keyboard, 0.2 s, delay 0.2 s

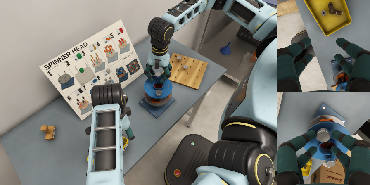R 53 576 476, -2 100 -8, 97 0 -23, 29, tips 18 -22 131, 19 23 131, -19 22 131, -19 -22 131. L -90 564 223, 0 100 0, -50 0 86, 46, tips 19 31 131, 19 -31 131, -19 -32 131, -19 31 131. Base. Camera 739, -4 82 56, 100 5 0

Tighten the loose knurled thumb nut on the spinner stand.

R> x1 L> x1
